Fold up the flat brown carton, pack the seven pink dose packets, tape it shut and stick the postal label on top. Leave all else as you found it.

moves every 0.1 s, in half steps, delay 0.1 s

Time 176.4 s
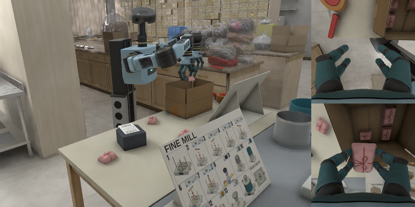C518 R547584625501599489579506561047t519470631i519534631m481532631r481468631e513542564 L570585693500600500424500435065t519541631i519459631m481460631r481540631e548539766

R496500506502496499500
hold
hold
R499534496
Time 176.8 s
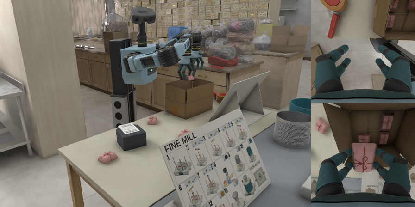C518 R547584628502599489576506565047t519470631i519534631m481532631r481468631e514542565 L570584693500600500424500435065t519541631i519459631m481460631r481540631e548539766

R501570491
R503604484
R504620480
R504628480
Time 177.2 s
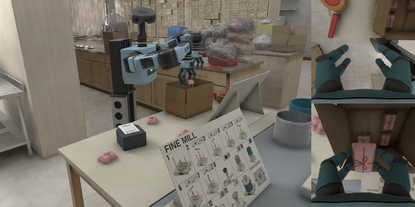C518 R547593627502599490576506565047t519470631i519534631m481532631r481468631e514546564 L570584693500600500424500435065t519541631i519459631m481460631r481540631e548539766

R503630482
R501628485
R500620487
R499604492
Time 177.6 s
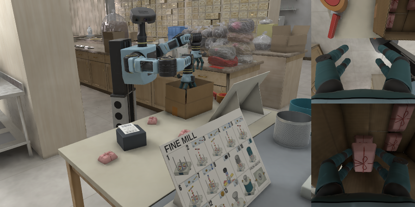C518 R548614624501599490576506565047t519470631i519534631m481532631r481468631e513556562 L570584693500600500424500435065t519541631i519459631m481460631r481540631e548539766

R498584494e501530504
R497560497
R497542499
hold
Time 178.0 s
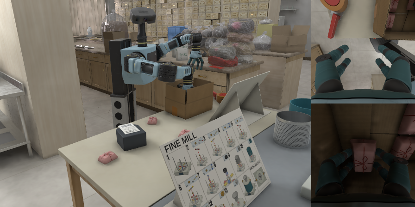C518 R548629623501599489576506565047t519470631i519534631m481532631r481468631e513562562 L570585693500600500424500435065t519541631i519459631m481460631r481540631e548539766

hold
R498502501
hold
hold
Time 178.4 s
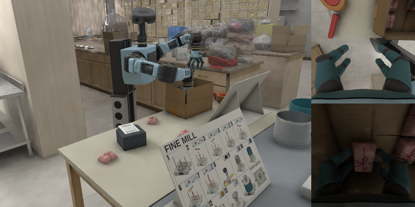C518 R548632623502599490576505565047t519470631i519534631m481532631r481468631e513563562 L570584693500600500424500435065t519541631i519459631m481460631r481540631e548539766

hold
R497500499
R497500497
hold
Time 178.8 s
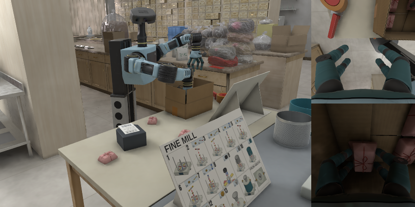C518 R548632623502599490576505565047t519470631i519534631m481532631r481468631e513563562 L570584693500600500424500435065t519541631i519459631m481460631r481540631e548539766

hold
hold
Rt500506499i500491499m500490498r500510498
Rt500502500i500497500m500497500r500503500
Rt500499500i500501500m500501500r500499500
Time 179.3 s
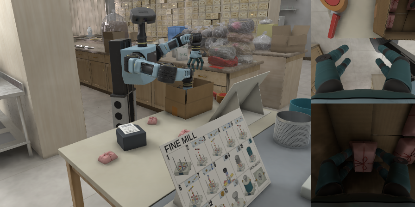C518 R548632623502599490576505565048t519470631i519534631m481532631r481468631e513563562 L570584693500600500424500435065t519541631i519459631m481460631r481540631e548539766

Rt500497500i500503500m500503500r500497500
Rt500495500i500505500m500505500r500495500
Rt500491500i500508500m500507500r500492500
Rt500493500i500505500m500505500r500494500
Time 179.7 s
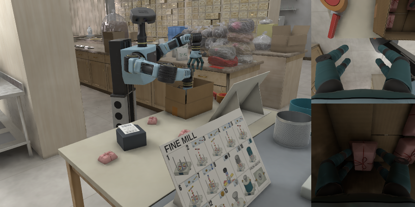C518 R548632623502599490576505565053t519467631i519537631m481535631r481466631e513563562 L570584693500600500424500435065t519541631i519459631m481460631r481540631e548539766

Ri500501500
R498496501i500499500
R498474501
R498446501
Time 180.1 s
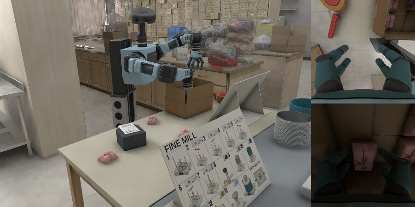C518 R548632623502599490576505565064t519460631i519541631m481540631r481460631e513563562 L570584693500600500424500435065t519541631i519459631m481460631r481540631e548539766

R497414503
R496394506
R497374509
R496362512
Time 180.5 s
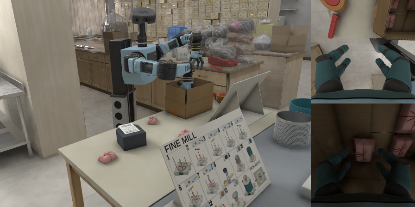C518 R548621623502599490576505565064t519460631i519541631m481540631r481460631e513558561 L570584693500600500424500435065t519541631i519459631m481460631r481540631e548539766

R496354514
R494354515
R494370515
R494392513
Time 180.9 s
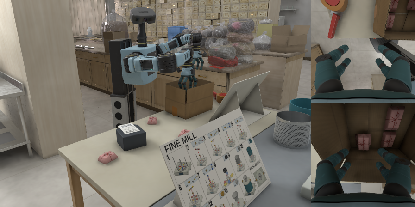C518 R548599625502599490576505565064t519460631i519541631m481540631r481460631e513549563 L570584693500600500424500435065t519541631i519459631m481460631r481540631e548539766

R496430508
hold
R498486501
hold
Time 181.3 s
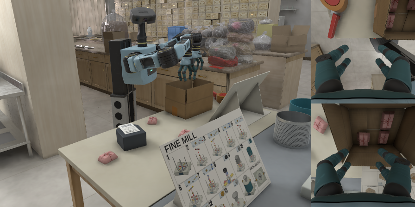C518 R548585627502599490576505565064t519460631i519541631m481540631r481460631e514543565 L570584693500600500424500435065t519541631i519459631m481460631r481540631e548539766

hold
hold
B499498497
B498492487
B496484472
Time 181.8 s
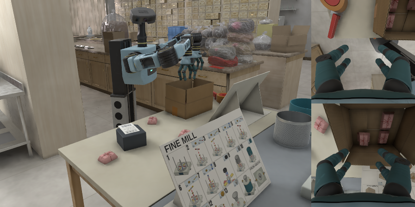C518 R547585627502599490576506565064t519460631i519541631m481540631r481460631e513543565 L570585693500600500424500435065t519541631i519459631m481460631r481540631e548539766

B493476457
B491470445
B489464436
B488460430
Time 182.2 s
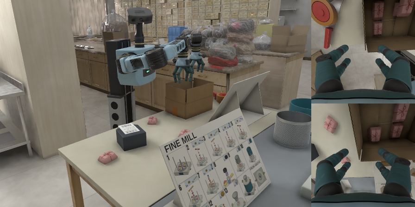C518 R537585610500599489583506555064t519460631i519541631m481540631r481460631e495543552 L566585673500600500417500444065t519541631i519459631m481460631r481540631e554539747

B486458426
B486459425
B487461428
B489464435
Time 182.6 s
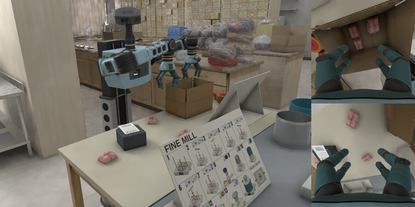C518 R511585581498599490593505537064t519460631i519541631m481540631r481460631e459543534 L553584637500600500407500463065t519541631i519459631m481460631r481540631e557539713

B490468444
B492475455
B495483468
B498491484
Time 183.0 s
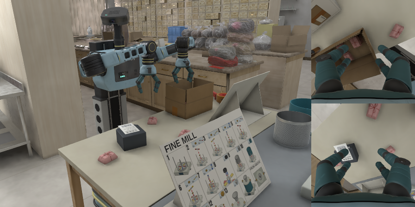C518 R486585563497599490598505520064t519460631i519541631m481540631r481460631e427543525 L537584610500600500402501479065t519541631i519459631m481460631r481540631e554539685

hold
hold
hold
hold
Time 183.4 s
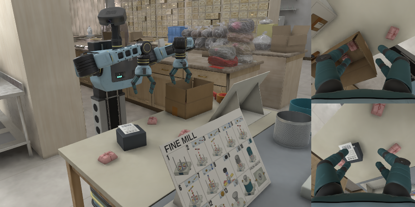C518 R482585561496599490598505518064t519460631i519541631m481540631r481460631e422543524 L535585607500600500402500482065t519541631i519459631m481460631r481540631e553539680

hold
R476514466501512497500t500496500i500503500m500504500r500496500 L495508460500512500500t500503500i500496500m500496500r500504500
R458530432501526497500 L499520420500524500500
R439546398503538495500i500503500 L500536384500534500500i500497500
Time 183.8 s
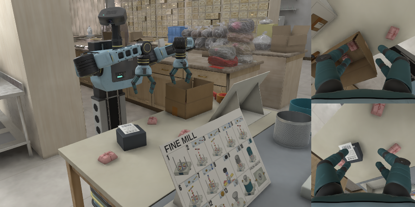C518 R482585560496599490598505517065t519459631i519541631m481540631r481460631e421543524 L535585606500600500401500483066t519541631i519459631m481460631r481540631e553539679

R428554376504546494500 L497548364499540498500
R421558370504550494500 L498562360499542498500
R419558369503550495500 L498572360497544499500
R419558371503550495500 L498578361497544499500e474526365
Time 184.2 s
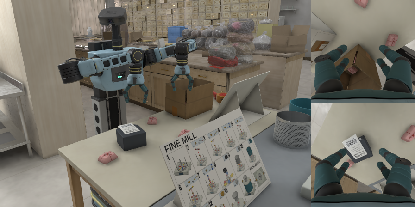C518 R472593542497600494600502494070t519456631i519543631m481543631r481456631e402550520 L535592586500600501400500503071t519543631i519456631m481456631r481544631e554539660

R419558369503550495500 L499582363497542499500
R419560369503552497500 L500580365497542499500
R419560369503552497500 L499578370496540499500
R421558370503552497500 L500568386496536499500
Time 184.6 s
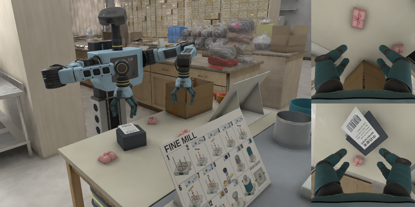C518 R459603521499600497594500466071t519456631i519543631m481543631r481456631e383555522 L535604564500600502403499526071t519544631i519456631m481456631r481544631e549544638

R425554375503548497500e451510516 L501556407496530499500
R435548391501542497500e468506513 L500536441
R445538411502534499500
R465524444500522500500
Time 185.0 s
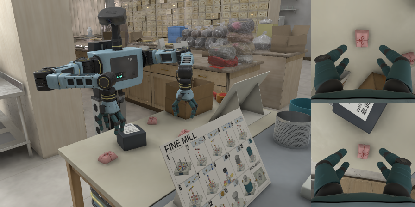C518 R446612501500600500581500442071t519456631i519543631m481543631r481456631e373557525 L534614547499600501409499542071t519544631i519456631m481456631r481544631e540550623

R482512472 L502500499497502499500
L501500502
hold
hold
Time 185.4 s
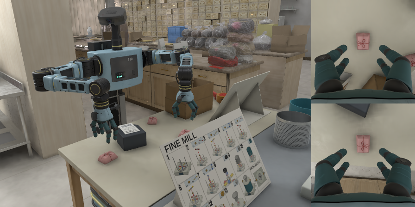C518 R442615493500600500576500434071t519456631i519543631m481543631r481456631e372558526 L535615546500600500410500544071t519544631i519456631m481456631r481544631e539551622

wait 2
L501498504
R504496505 L504498505
hold
R504496505
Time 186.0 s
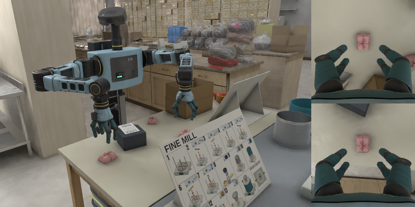C518 R442615493500600500576500434071t519456631i519543631m481543631r481456631e372558526 L535615546500600500410500544071t519544631i519456631m481456631r481544631e539551622

hold
hold
hold
R501534502500502500500 L500536506
R501570502 L502572506
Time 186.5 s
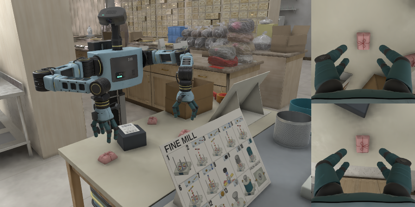C518 R442615494500600500576500434071t519456631i519543631m481543631r481456631e372558525 L535615546500600500410500544071t519544631i519456631m481456631r481544631e539551623

R501598502500504500500 L502600506
R501606504 L502606506
R499596504 L500596506
R499580504 L498582507
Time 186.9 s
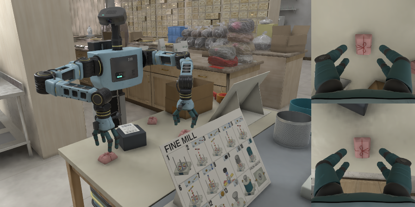C518 R443628493500600500574500433071t519456631i519543631m481543631r481456631e374561525 L535628546500600500410500544071t519544631i519456631m481456631r481544631e539557622

R499560504 L499562504
R499544504 L499544503
R499526503 L499526503
hold
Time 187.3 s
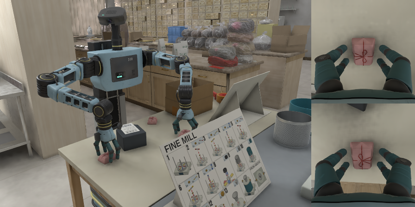C518 R443640494500600500574500433071t519456631i519543631m481543631r481456631e375564525 L535640547500600500410500544071t519544631i519456631m481456631r481544631e538563621

hold
hold
hold
Rt500506500i500495500m500495500r500505500 Lt500494500i500505500m500505500r500495500
hold
